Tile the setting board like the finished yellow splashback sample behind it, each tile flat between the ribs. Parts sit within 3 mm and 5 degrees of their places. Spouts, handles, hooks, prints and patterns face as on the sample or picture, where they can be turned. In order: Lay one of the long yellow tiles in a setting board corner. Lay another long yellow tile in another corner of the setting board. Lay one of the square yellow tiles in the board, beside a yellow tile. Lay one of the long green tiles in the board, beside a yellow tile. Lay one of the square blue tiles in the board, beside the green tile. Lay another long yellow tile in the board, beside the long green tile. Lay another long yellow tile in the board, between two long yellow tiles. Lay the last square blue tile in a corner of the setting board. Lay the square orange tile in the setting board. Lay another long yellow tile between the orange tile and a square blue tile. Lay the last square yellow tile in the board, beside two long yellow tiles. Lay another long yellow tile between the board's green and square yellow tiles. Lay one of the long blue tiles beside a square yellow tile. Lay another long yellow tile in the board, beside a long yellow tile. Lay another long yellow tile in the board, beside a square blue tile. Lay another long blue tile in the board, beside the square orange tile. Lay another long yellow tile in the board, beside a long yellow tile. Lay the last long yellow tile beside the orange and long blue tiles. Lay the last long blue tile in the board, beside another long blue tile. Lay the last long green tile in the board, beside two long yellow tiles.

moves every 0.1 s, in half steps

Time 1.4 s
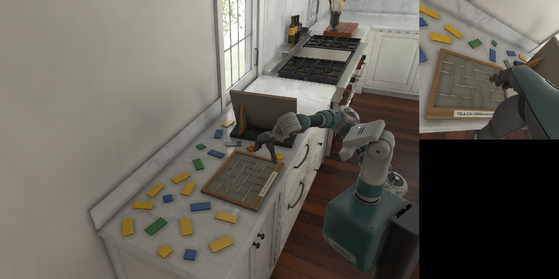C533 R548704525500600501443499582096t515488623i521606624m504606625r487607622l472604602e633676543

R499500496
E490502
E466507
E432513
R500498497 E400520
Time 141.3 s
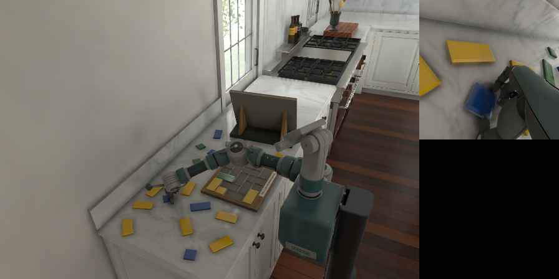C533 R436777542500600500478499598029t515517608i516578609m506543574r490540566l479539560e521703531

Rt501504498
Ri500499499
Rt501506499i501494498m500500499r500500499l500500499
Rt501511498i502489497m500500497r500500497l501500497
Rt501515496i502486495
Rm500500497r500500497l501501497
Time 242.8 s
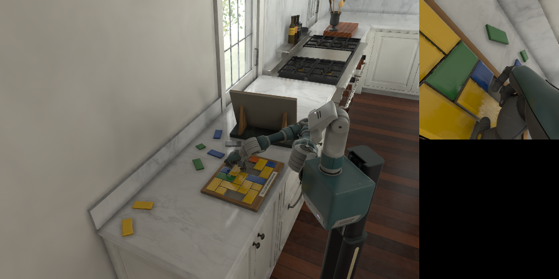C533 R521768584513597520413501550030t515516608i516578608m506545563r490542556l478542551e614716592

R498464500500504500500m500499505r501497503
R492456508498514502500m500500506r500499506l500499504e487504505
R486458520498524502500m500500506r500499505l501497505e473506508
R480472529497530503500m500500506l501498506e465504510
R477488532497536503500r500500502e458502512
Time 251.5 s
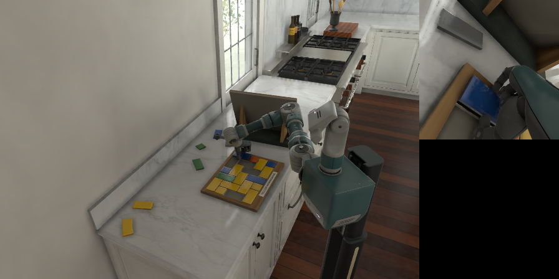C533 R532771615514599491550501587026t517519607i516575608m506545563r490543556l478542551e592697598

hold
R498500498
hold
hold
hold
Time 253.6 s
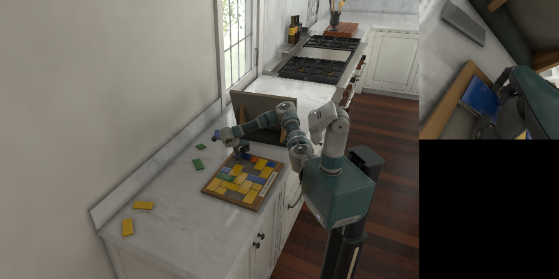C533 R532771614524596486549500587026t517519607i516575607m506545563r490543556l478542551e586696598

Rt500499500i500501500
R500498498t499499500
R500496498t499498500i500502500
R502492498t500497502i500503501m500500501
R502488498t500496503i499504503m500499505r500499502l500500503
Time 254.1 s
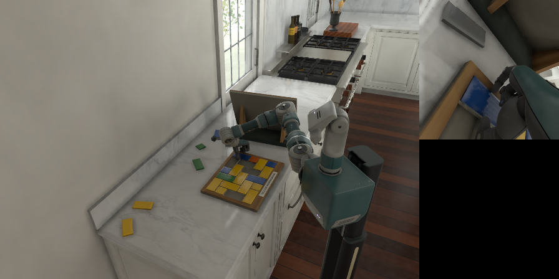C533 R532771614524596486549500587029t516516608i516577608m506545563r490543556l478542551e586696598

R502476498t500497502m500498507r500498506l501498505
R500464502500498502500m500499507r500499504l501497504e506484499
R495452522502490502500m500500506r501497504l501498504e505468497
R489450543504482501500t499500500r500498504l500499504e499468496
R480466564507474503500l500500503e502484498
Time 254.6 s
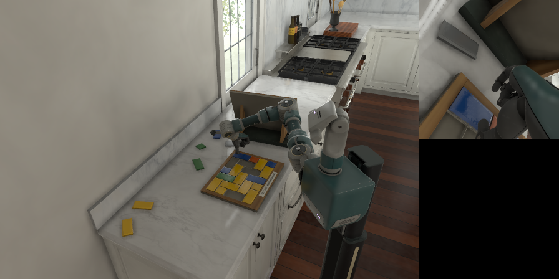C533 R531761619525596489543499590033t516513610i515580610m506543573r490539563l478539558e588691598

R476484582509468502500m500500501r500500502
R473494590509466504500r500501501
R475498588509464504500r500501501
R478500581509466504500r500501501
R480504572507470505500e496508501
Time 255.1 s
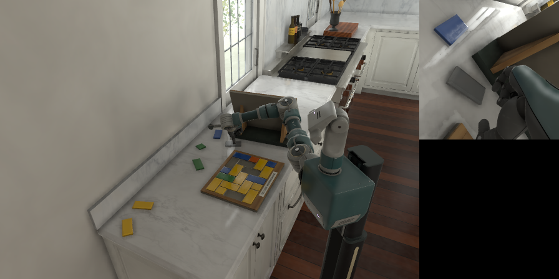C533 R524759642524597502514494599033t515514610i515580610m506543574r490540565l478539559e587689597

R484510555505478505500r500500501
R490514535505486505500
R495510515
R498502502502496502500
R502500498
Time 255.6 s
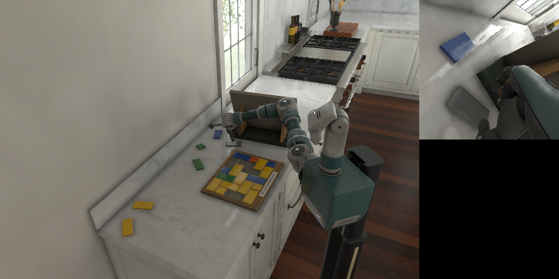C533 R521762651521597508502492600033t515514610i515580610m506543574r490540566l478539559e587690598

R502500498500500500500
hold
hold
Rt501500500i500501500
R502498498t515508503i500507502m499500506r500500501
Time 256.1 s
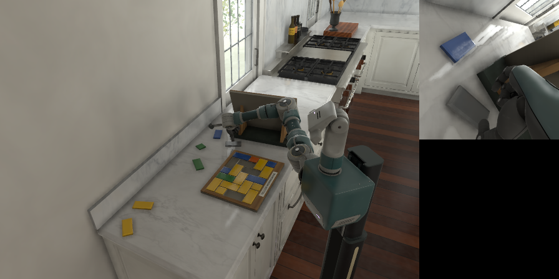C533 R521762651521597508502492600033t516514610i515581610m506543574r490540566l478539559e587690598

Rt539525501i502529505m498510531r500500517l501498505
Rt550546489i504550495m497553551r496527548l497507529
Rt538561473i509549485m498597528r493579545l487543544
Rt507563465i508528486m500595493r493597513l477575523
Rt488546473i507511492m501555475r497573482l485570497
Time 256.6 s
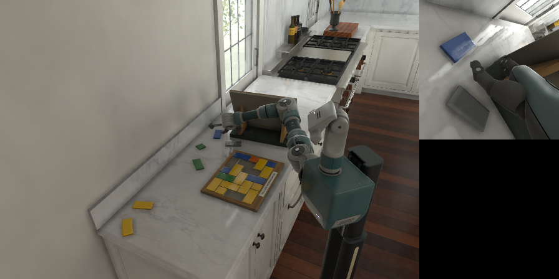C533 R521762651521597508502492600037t571589582i524639601m504643612r483626613l460596602e587690598

Rt485524485i504504496m501511492r500522488l494534488
Rt491506499i502499502m500491507r500503498l499511492
Rt494493510i502490510m500450521r501477514l500495503
Rt490485516i502476519m501406497r505425508l508458513
Rt481480516i502473517m501410455r507404469l518425490
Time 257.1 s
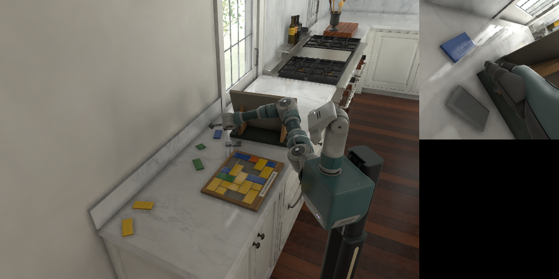C533 R521762651521597508502492600000t551592588i529624614m505569619r487581619l462587604e587690598

Rt479485509i501482510m501448443r505432444l518434460
Rt486490506i500491504r502477453l516470456
Rt494497500l504497473
Rt499498500m500500493l499500491
R500500500t500498499m500501495r500501495l500500496
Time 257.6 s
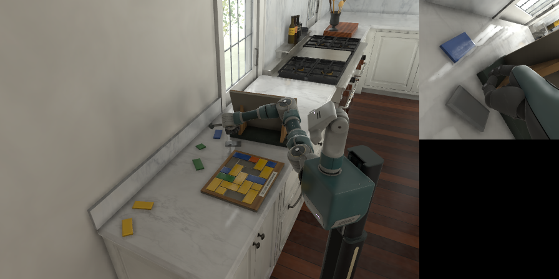C533 R521762651521597508502492600000t533580594i529610621m505540566r490536563l478537556e587690598

R492502512500498500500l500500498
R486502530500496500500r500501496
R476506549500494500500t499500500
R468508565500490502500
R460510577500488502500
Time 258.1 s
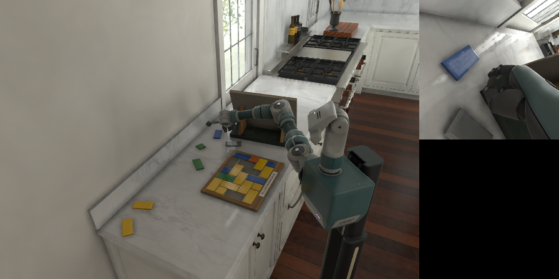C533 R515764664521597508497492600000t532578594i529610621m505540564r490537558l478537554e580693598

R458512586502488502500
R461520579502490502500
R468526565502490502500
R481530541
R492530518
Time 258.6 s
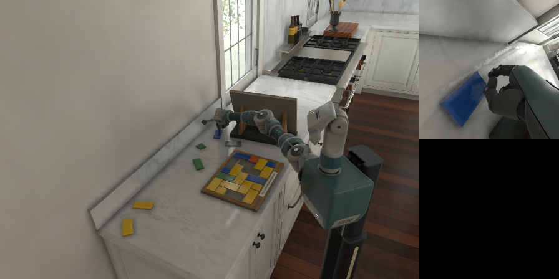C533 R506771681520597510489492599000t532578594i529610621m505540564r490537558l478537554e560704595

R499522504
R501512496
R502504483
R499498469
R499496459
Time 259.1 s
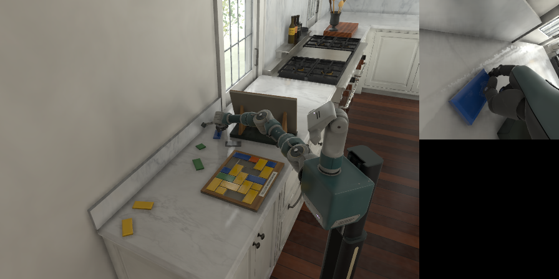C533 R505773678520597511489491599000t532578594i529610621m505540564r490537558l478537554e560704595

R496498454
R496498454
R494498454
R496498454i500499501
R498498453
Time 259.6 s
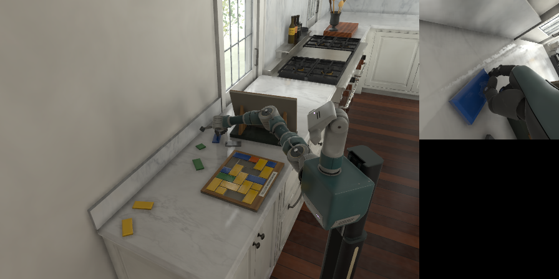C533 R504773667520597511489491599000t532578594i529611621m505540564r490537558l478537554e566700596

R503498452i500498501
R509498451i500499500
R509498451e519494504
R509498451i500499500e519500504
R505498452
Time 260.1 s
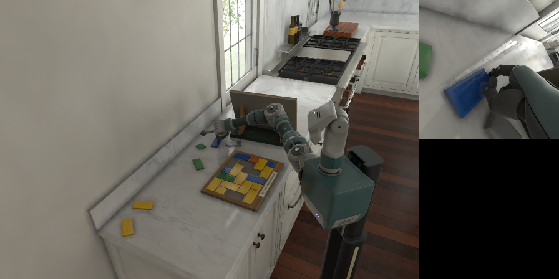C533 R505773654519598511489491599000t532578594i529610621m505540564r490537558l478537554e573697597

R503500452500500498500
R503500450
R501498451
R499498451
R497498451
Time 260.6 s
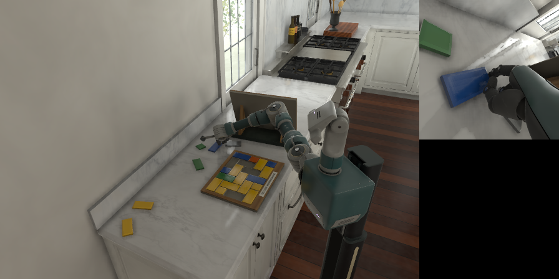C533 R505773641520597511489491599000t532578594i529610621m505540564r490537558l478537554e575695598

R495498450i500499501
R493500452
R493500459
R495496468i500499500
R498484484
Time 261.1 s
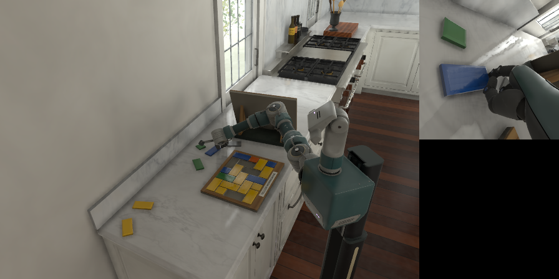C533 R503773631520597511489491599000t532578594i529609622m505540564r490537558l478537554e575695598

R503474497500498500500
R502474491498494502500
R499478478499488504500
R493482461499480504500
R490484449499474506500e523494501
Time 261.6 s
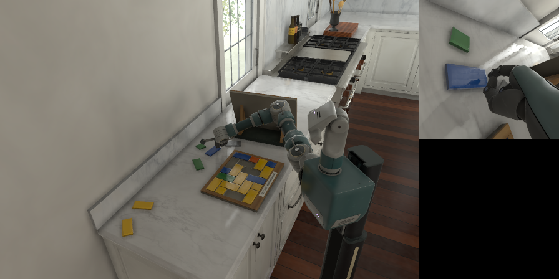C533 R502767626516598512478492597000t532578594i529609622m505540564r490537558l478537554e579693598

R488488439498470509500e529500502
R487494435498466511500e525498500
R485500434496466511500
R485502434496466509500
R484502432494466510500
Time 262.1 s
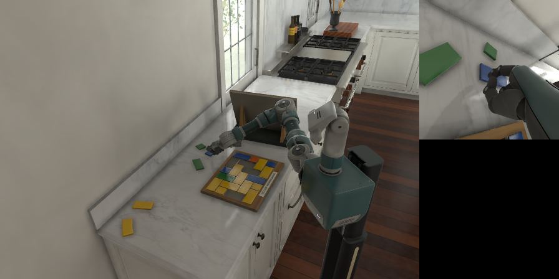C533 R497766609503599512450491586000t532578594i529609622m505540564r490537558l478537554e585692598

R485506434494466510500
R486512440494468510500
R488520445495470507500
R490524457495478505500
R493526469497484503500
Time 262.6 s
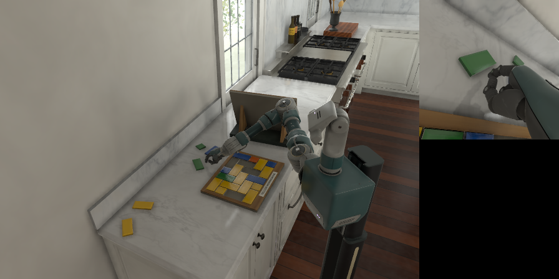C533 R494771595495600507431492571000t532578594i529609622m505540564r490537558l478537554e587691598

R498520482
R498512492
R488504494
R475500489
R463500482
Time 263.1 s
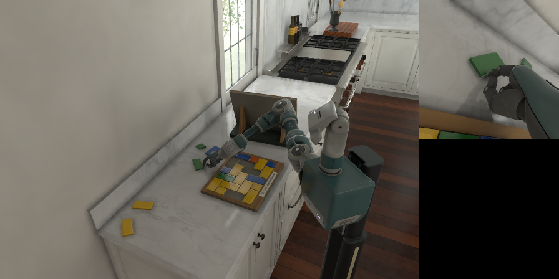C533 R490774592494600506429492570000t532578594i528609622m505540564r490537558l478537554e583692598

R458500479i500501500
R457500481
R456498486
R455498490
R458496495
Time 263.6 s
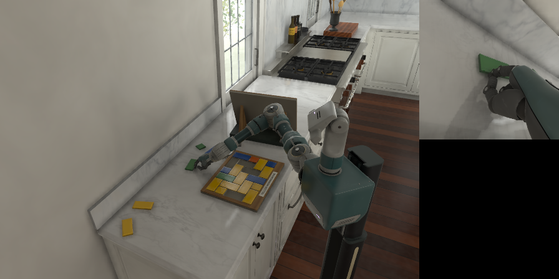C533 R477774588494600506429492570000t532578594i528610622m505540564r490537558l478537554e572697597

R475498498
hold
hold
hold
hold
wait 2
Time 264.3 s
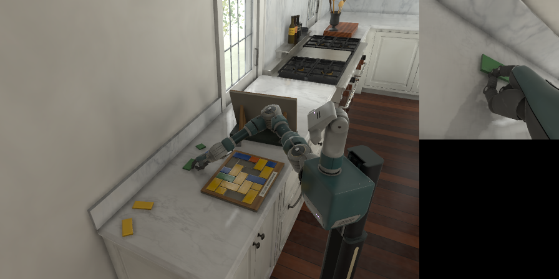C533 R475774588494600507429491570000t532578594i528610622m505540564r490537558l478537554e569698597

hold
R504498499
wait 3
R490498500
R480496501
R487484499
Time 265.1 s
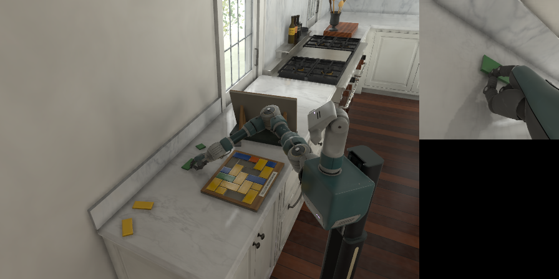C533 R473774589494600506429491570000t532578594i528610622m505540564r490537558l478537554e567699597

R501474496
R507478496
hold
R504498499498500500500
hold
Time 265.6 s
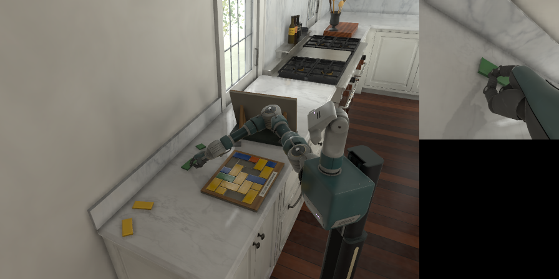C533 R473770588494600506429492570000t532578594i528610622m505540564r490537558l478537554e568699597

hold
R497486488500498500500
R491472477500496500500
R481460461500492500500
R471456447500490498500
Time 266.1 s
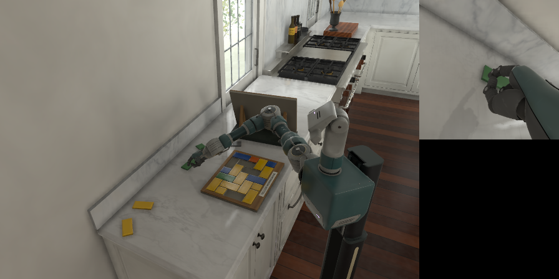C533 R470764583494600505426492567000t532578594i528610622m505540564r490537558l478537554e567699597

R462460433498488498500
R454468422498486498500
R450476417499484496500
R450482415499484496500
R452484415498484498500
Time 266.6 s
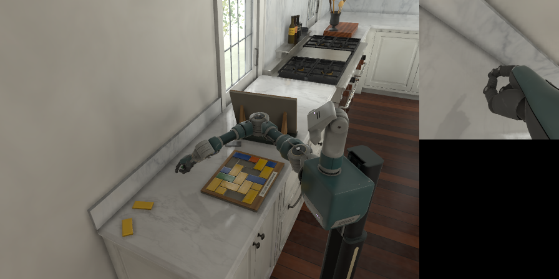C533 R457758562496600503418495557000t532578594i528610622m505540564r490537558l478537554e552705592

R452484415498484498500e433512468
R452482415498484498500
R452482415498484498500
R452484415497484497500
R452484417499484496500
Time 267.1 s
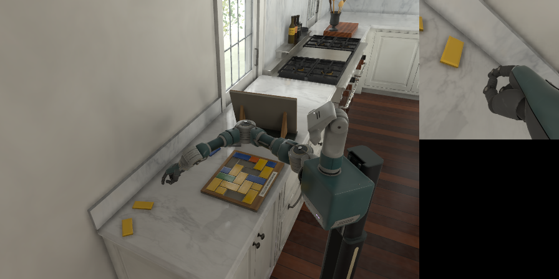C533 R443754540499600501410499544000t532578594i528610622m505540564r490537558l478537554e534708581

R455484422500484498500
R462486431498486500500
R471488445498490500500
R481492461500494500500
R491496479500496500500
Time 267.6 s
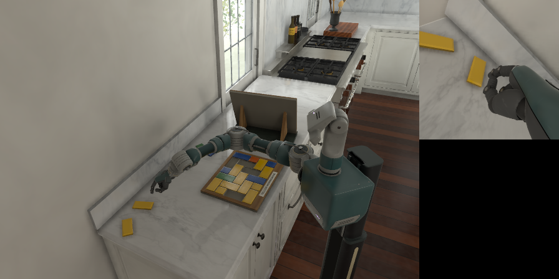C533 R434751525500600500406500535000t532578594i528610622m505540564r490537558l478537554e522709570

R498498492
hold
hold
R490504490
R471512480500498500500
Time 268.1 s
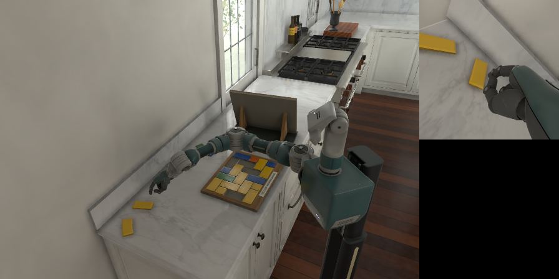C533 R432752524500600500406500534000t532578594i528610622m505540564r490537558l478537554e521709569

R452520468500496500500
R436524463500496500500
R424530456500494502500
R417532451500494502500
R414534448500494502500
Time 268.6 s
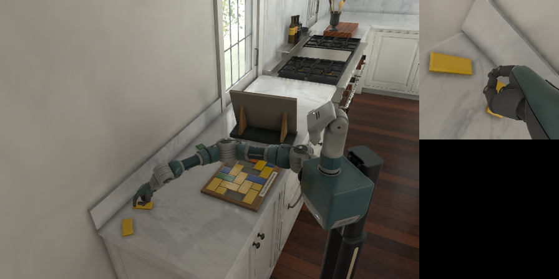C533 R412760513501600500405501530000t532578594i528610622m505540564r490537558l478537554e509712551

R417534449498494502500
R431534458500494502500
R445534467500496502500
R462534476501496504500
R480538486
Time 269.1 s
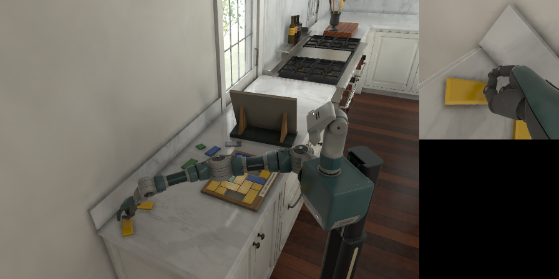C533 R396770504501600500403501525000t532578594i528610622m505540564r490537558l478537554e501713521

R495534495
R504522499
R508506500
R517500504
R531500509i501500500
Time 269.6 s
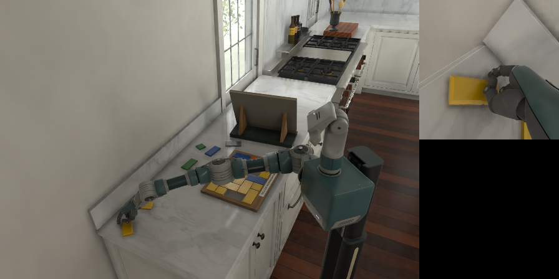C533 R396774504499600500403499525000t532578594i529611621m505540564r490537558l478537554e501715518

R543500517
R547498518i500499500
R546496512i499497501
R542498505
R535498502
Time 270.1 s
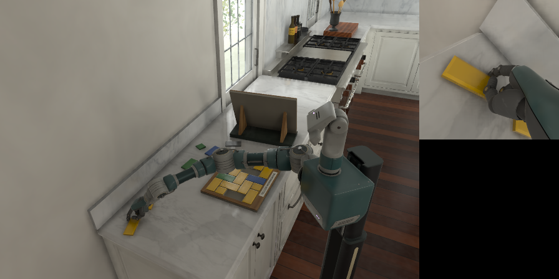C533 R407774508499600500403499525000t532578594i529611621m505540564r490537558l478537554e506718539

R525492502i499498500
R511480502
R501470504i500499500
R498468511i500501500
R501474524
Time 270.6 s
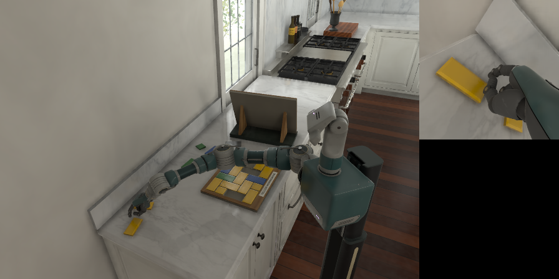C533 R409769510500600500403500525000t532578594i529610621m505540564r490537558l478537554e507716543

R504482542
R504492554
R503508557
R502522545
R502528528
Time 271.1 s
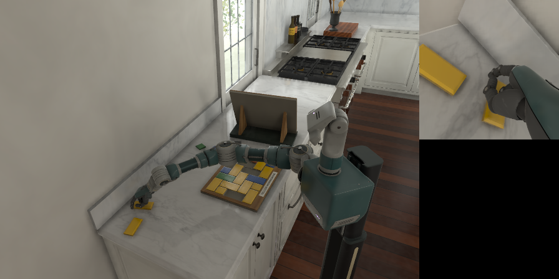C533 R409770523500600500403500525000t532578594i528610621m505540564r490537558l478537554e509716550

R503524512
R503516503
R503508505
R505502513
R506500525
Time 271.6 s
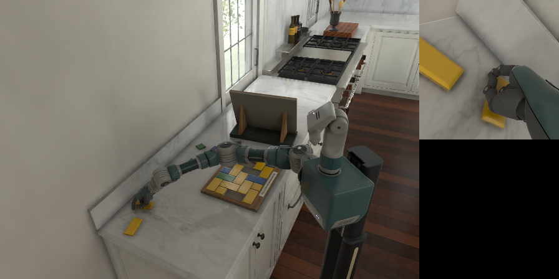C533 R409774526500600500403500525000t532578594i529610621m505540564r490537558l478537554e510717551

R504500536
R504498542
R506498544
R512498544
R518498541
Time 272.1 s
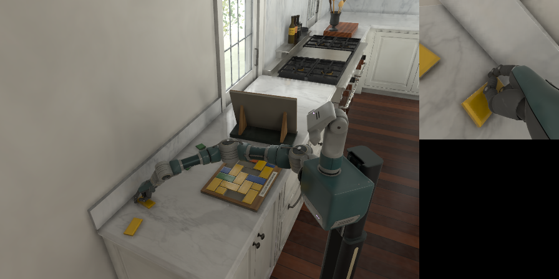C533 R410774537500600500403500525000t532578594i529610621m505540564r490537558l478537554e513717556

R522498540i500499501
R523498538
R526498535
R532498534
R536498531i499500500
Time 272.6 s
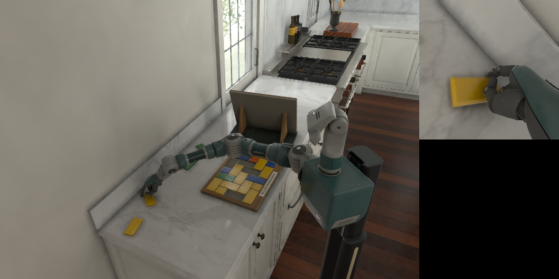C533 R416774547500600500403500525000t532578594i529610622m505540564r490537558l478537554e519716565

R537498528i499499500
R540498524
R541498519
R540498515
R535498510i500499500
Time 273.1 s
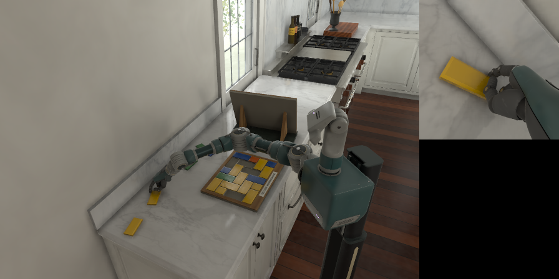C533 R426774553500600500403500525000t532578594i529610621m505540564r490537558l478537554e528715575

R524492505
R508480500
R497470497
R494470493
R495470489i500501500
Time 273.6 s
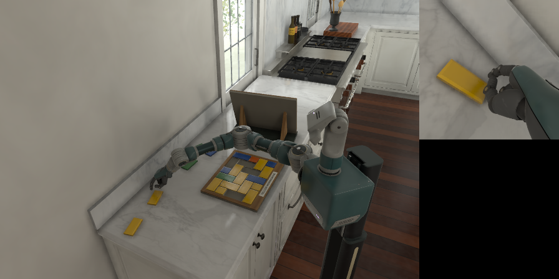C533 R427769553500600500403500525000t532578594i529609621m505540564r490537558l478537554e529713577

R495462487500498500500
R494460485
R495466487
R498478490
R499488494
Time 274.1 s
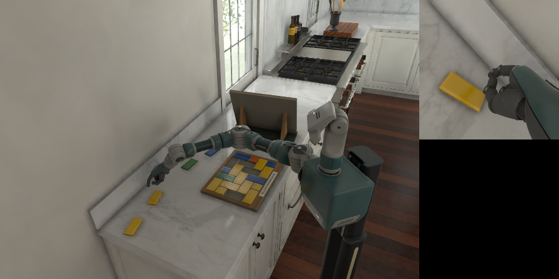C533 R425761550500600500403501524000t532578594i529610621m505540564r490537558l478537554e527711575

R502494498
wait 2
Rt500499502
Rt499486515i496499501m500500501r500500501
Rt495461529i491497502m500501504l501500501
Rt489434528i490496502m501501506r500502504l501501503
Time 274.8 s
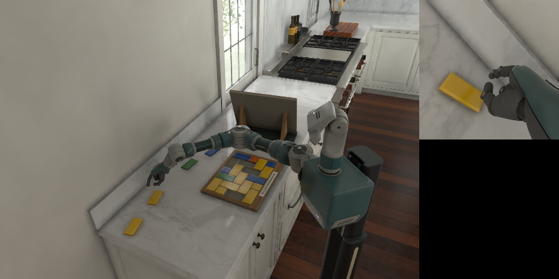C533 R425761550500600500403500524000t531563610i524609622m505541566r490537559l478537554e527711575

Rt487434515i492496501m501502508r500501504
Rt488448501i495498501m500502506r500502506l500501504
Rt492471496l500501503
Rl501500501
Rr500501501l501501501
